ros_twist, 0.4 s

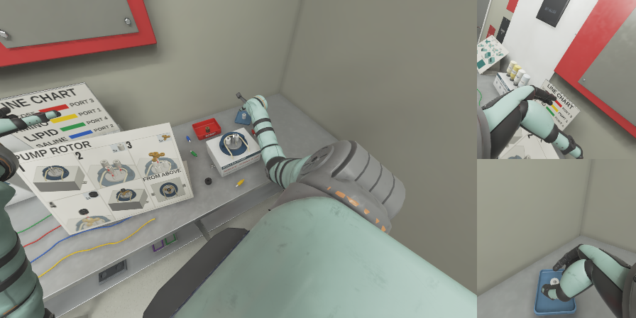R 548 -588 95, 68 11 -73, 15 -99 -1, 18, tips 13 18 104, 13 61 105, 5 37 62. L 507 45 412, 62 -75 -22, -76 -65 8, 81, tips 13 10 103, 18 -89 104, 3 -89 105. Base. Head -45 52. Camera 67 -55 610, 40 -44 -80, -71 -71 3

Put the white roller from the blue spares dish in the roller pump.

right_twist: {linear: {x: -0.027, y: -0.083, z: -0.087}, angular: {x: 0.01, y: -0.09, z: 0.11}}
right_gripper: {position: 0.018}
right_thumb: {thumb_x: 0.000, thumb_y: 0.000, thumb_z: 0.000}
right_index: {index_x: 0.000, index_y: 0.000, index_z: 0.000}
right_middle: {middle_x: 0.000, middle_y: 0.000, middle_z: 0.000}
left_twist: {linear: {x: 0.000, y: 0.000, z: 0.000}, angular: {x: 0.00, y: 0.00, z: 0.00}}
left_gripper: {position: 0.081}
left_thumb: {thumb_x: 0.000, thumb_y: 0.000, thumb_z: 0.000}
left_index: {index_x: 0.000, index_y: 0.000, index_z: 0.000}
left_middle: {middle_x: 0.000, middle_y: 0.000, middle_z: 0.000}
cmd_vel: {linear: {x: 0.000, y: 0.000}, angular: {z: 0.000}}
head: {pan: 0.00, tilt: 0.00}
